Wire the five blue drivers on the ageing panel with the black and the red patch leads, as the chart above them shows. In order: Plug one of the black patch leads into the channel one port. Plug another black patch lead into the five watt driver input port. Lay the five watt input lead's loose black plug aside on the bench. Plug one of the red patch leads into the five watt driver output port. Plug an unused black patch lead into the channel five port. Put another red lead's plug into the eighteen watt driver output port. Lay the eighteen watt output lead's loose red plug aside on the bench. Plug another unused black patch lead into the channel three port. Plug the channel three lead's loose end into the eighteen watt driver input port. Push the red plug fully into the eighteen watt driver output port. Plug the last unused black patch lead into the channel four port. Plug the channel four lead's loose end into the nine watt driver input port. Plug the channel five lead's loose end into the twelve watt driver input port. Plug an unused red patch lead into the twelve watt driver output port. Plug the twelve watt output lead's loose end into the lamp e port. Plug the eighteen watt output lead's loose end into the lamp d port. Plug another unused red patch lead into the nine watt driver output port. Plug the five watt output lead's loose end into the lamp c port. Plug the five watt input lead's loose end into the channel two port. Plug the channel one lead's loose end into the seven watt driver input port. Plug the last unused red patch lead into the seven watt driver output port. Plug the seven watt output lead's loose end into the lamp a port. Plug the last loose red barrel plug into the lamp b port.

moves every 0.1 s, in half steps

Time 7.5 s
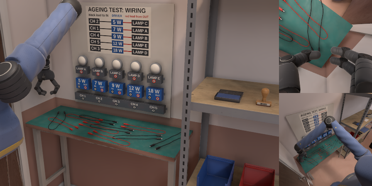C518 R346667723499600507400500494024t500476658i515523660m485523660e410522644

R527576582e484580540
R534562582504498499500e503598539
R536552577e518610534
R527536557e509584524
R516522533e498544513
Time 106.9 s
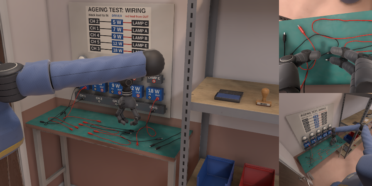C518 R484686651504600496421505562024t500476658i515522660m485523660e511569553

R507494552505592495500e480460555
R517494560507592494500e478462560
R523494558506592492500e484486546
R519496545507590494500e483488544
R513496530507588494500e489492528
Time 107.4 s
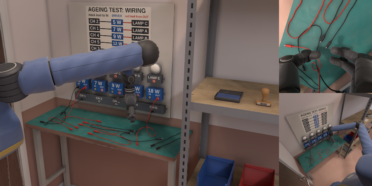C518 R490685666506600496499504600024t500476658i515522660m485523660e506562568

R504494515507574494500e497506511
R501498502505552496500e501508502
R500496500505530496500e499496502
R498496499503512497500
hold
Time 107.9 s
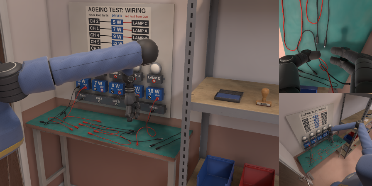C518 R490686667508600497534500594024t500476658i515522660m485523660e505561570

R498498499500500500500
hold
R496502501500502500500i500499500
R494514502498504501500t500503499i500497499m500497499
R492534502496506501500t500501500i500499500m500499500
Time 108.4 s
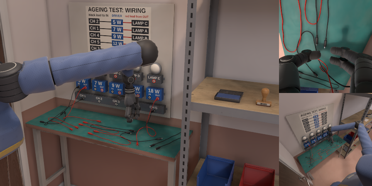C518 R490688667508600496536501593021t500477658i515521660m485522660e505562571

R491560505495510504500t500504499i500497499m500497499
R491570507495512504500t500499500i500499500m500500501e487542543
R493562504496510501500t500503499i500497499m500497499
R495542504498506501500t500499501i500501501m500500501
R497520503t500500501
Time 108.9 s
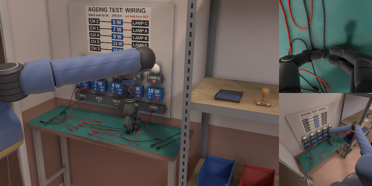C518 R489705668505599491543506590018t500479658i515519660m485520660e503571579

R502506508
R507500517i500501500
R508498521
R505498519
R503498512
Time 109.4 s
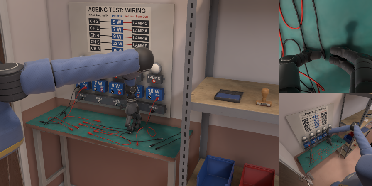C518 R491705673505599491543506590020t500478659i515521660m485520660e501572582

R501496502
R497496497
hold
hold
R498496499
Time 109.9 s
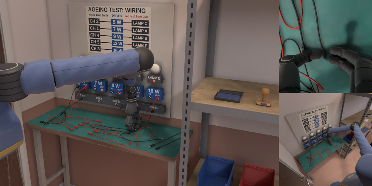C518 R491705673505600491543506590020t500478659i515521660m485520660e501572582

hold
hold
hold
hold
hold
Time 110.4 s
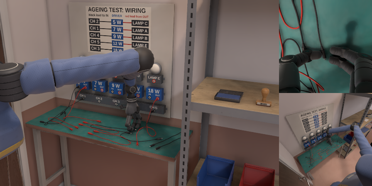C518 R491705673505600491543506590020t500478659i515521660m485520660e501572582

hold
hold
hold
hold
hold
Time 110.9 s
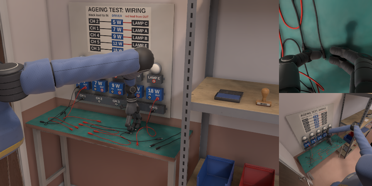C518 R491705673505600491543506590020t500478659i515521660m485520660e501572582

hold
R491496498501490498500
R485496498501482498500e497496505
R481496499502476499500e497494505
R479498500504472499500e499498502
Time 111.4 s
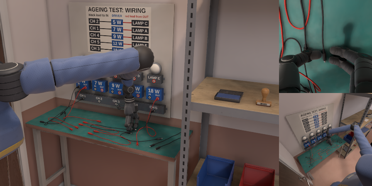C518 R488705673507600493532505595020t500478659i515521660m485520660e501570582

R487504499501482498500
R493508498
R496506499500498500500
hold
Rt500505500i500497501m500495499
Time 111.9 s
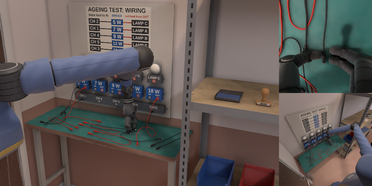C518 R487706673508600494523504597018t500479658i515519659m485520660e501570583

hold
Rm500495500
Rt500498500i500497502m500495500
Ri500497502m500495500
Ri500497502m500495500
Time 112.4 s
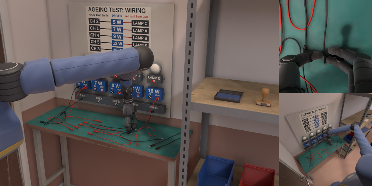C518 R487706673508600495524503597011t500481658i515515659m485512660e501570582

Ri500497501m500495500
Ri500497501m500495500
Ri500497501m500501500
Ri500497501m500501500
Ri500497502
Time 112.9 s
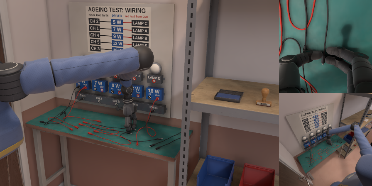C518 R487706673508600495524503597008t500480658i515511658m485510660e501570582

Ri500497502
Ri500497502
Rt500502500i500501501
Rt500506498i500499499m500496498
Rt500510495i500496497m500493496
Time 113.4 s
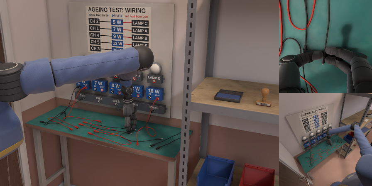C518 R487706673508600495524503597004t500483658i515509658m485510660e501570582

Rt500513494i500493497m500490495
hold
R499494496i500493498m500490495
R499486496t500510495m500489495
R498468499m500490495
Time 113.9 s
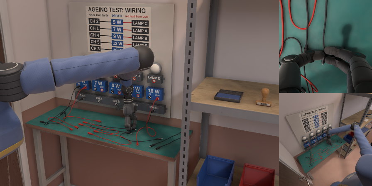C518 R487705673508600495524503597000t500485658i515506658m485510660e501570582

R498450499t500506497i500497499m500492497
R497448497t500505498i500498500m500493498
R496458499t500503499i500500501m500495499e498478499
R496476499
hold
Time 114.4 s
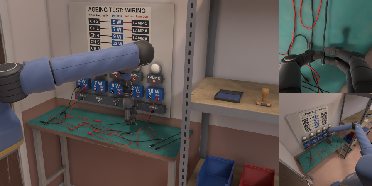C518 R487695673508600495524503597000t500485659i515506659m485509661e501564580

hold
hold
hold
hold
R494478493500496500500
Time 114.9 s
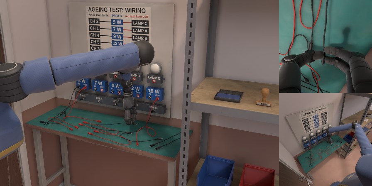C518 R487695673508600494523504597000t500485659i515506659m485509661e501564580

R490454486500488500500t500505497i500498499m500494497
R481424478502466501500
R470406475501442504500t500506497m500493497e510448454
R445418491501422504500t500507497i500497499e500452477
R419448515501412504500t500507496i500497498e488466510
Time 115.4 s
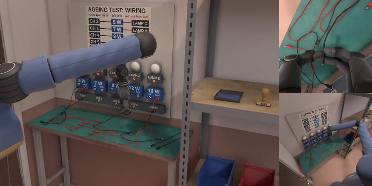C518 R477675670507600501473501596000t500485659i515505659m485509661e503553571

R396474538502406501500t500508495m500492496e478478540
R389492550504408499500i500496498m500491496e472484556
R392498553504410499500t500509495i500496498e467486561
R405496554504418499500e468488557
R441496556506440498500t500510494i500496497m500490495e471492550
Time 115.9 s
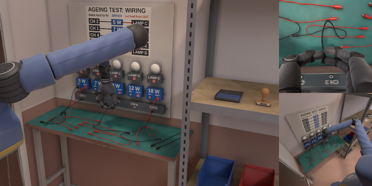C518 R450674684504600509411500545000t500485659i515504659m485508661e495547586

R477496559504462499500t500511494e478500540
R505496555502482499500i500495497m500489494
R519496551
R515496537t500511493
R509498523t500510494m500489495
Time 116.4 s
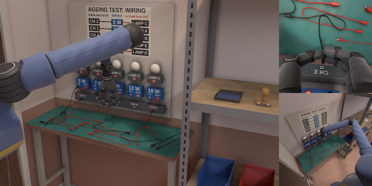C518 R452674697503599510406500533000t500486659i515504658m485509661e489547595

R503496510502500499500t500507496i500498499m500492496
hold
Rt500504497i500500501m500494497
hold
hold
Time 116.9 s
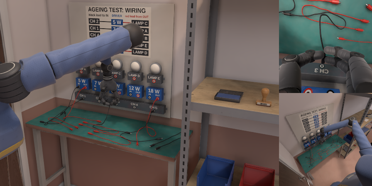C518 R453674698503599511406500533000t500485660i515505660m485508661e489547595

hold
R499502504502500499500
R503508510504502499500
R504512513505502496500
R505516517507502496500
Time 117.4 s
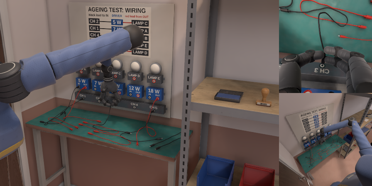C518 R454676701505599513406500534000t500485660i515505660m485508661e489549596

R507518519508504498500
R507514517506504498500e498512509
R504508513
R501500512
R501498510502500499500
